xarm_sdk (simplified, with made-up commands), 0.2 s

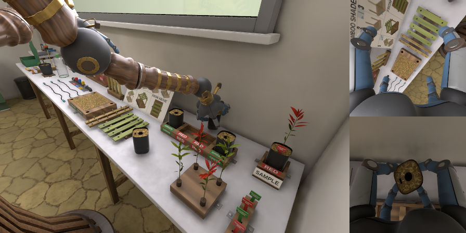R 875 -297 97, 63 3 -78, -52 -73 -44, 71, tips 0 -47 177, 48 0 178, 1 44 177, -42 -1 177. L 519 203 367, 32 -3 -95, -31 -95 -8, 195, tips 0 110 179, 110 0 179, 0 -110 179, -110 0 179. Base. Camera 157 -636 561, 64 56 -53, 67 -74 2
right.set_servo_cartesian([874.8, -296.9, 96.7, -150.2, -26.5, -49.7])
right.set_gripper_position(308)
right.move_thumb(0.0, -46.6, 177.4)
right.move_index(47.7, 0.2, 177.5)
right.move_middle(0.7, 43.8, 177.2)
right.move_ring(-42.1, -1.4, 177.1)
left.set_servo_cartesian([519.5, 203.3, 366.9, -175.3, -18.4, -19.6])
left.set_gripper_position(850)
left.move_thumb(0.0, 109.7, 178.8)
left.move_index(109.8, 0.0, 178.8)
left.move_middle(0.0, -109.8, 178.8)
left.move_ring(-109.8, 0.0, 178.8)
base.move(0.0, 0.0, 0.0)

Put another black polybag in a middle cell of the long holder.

right.set_servo_cartesian([863.1, -292.9, 117.2, -150.6, -26.0, -41.0])
right.set_gripper_position(244)
right.move_thumb(0.0, -40.2, 175.4)
right.move_index(35.7, -2.8, 174.5)
right.move_middle(-1.3, 33.8, 174.2)
right.move_ring(-33.1, 0.6, 174.1)
left.set_servo_cartesian([519.1, 203.3, 367.1, -175.3, -18.5, -19.6])
